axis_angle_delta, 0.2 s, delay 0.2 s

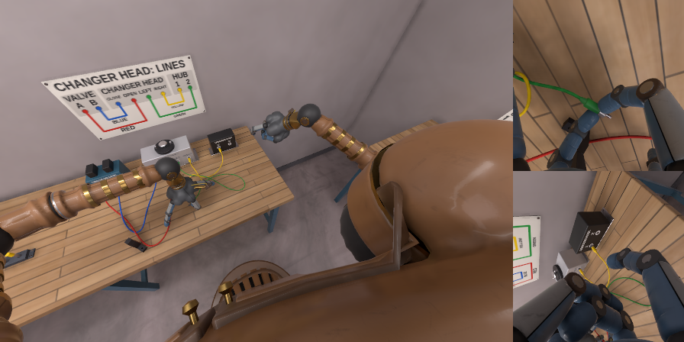R 669 -324 235, 64 38 -67, -77 32 -56, 0, tips 0 28 136, 30 0 179, 0 -24 92, -30 0 179. L 560 93 41, 0 0 -100, -91 -42 0, 6, tips 0 13 161, 136 0 165, 0 -13 161, -136 0 165. Base. Camera 102 -33 809, 52 -25 -81, -44 -90 0

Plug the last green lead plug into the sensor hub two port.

right position: 0.0 0.0 0.0; thumb: 0.0 0.6 -1.5; index: 0.0 0.0 0.0; middle: 0.0 0.1 1.2; ring: 0.0 0.0 -0.1
left position: 0.2 -2.3 6.9; rotation: 0.04 -0.03 -1.00 13.7; gripper: 0.0; thumb: 0.0 -1.4 -1.2; index: -1.4 0.0 0.9; middle: 0.0 2.3 -2.0; ring: 1.4 0.0 0.9
